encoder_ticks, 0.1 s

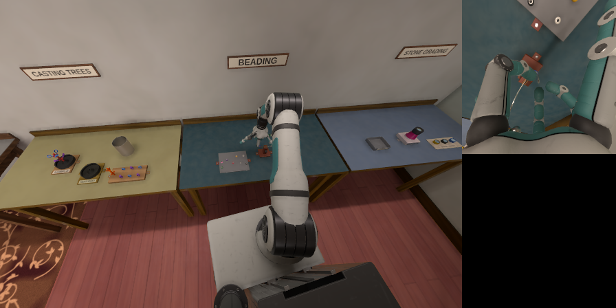R joints 17 63 75 0 42 8, 665 -188 931, 0 0 -100, 90 -43 0, 24, tips 0 -20 132, 113 -36 129, 12 16 132, -12 16 132, -111 -36 131. Torso joints 863. Camera 15 168 1799, 56 -14 -81, -24 -97 0
2246,2762,2901,2049,2530,2139,24,0,-20,132,113,-36,129,12,16,132,-12,16,132,-111,-36,131,863

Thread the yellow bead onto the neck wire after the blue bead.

2228,2733,2926,2049,2533,2157,24,0,-21,132,112,-36,130,12,16,132,-12,16,132,-113,-37,129,863
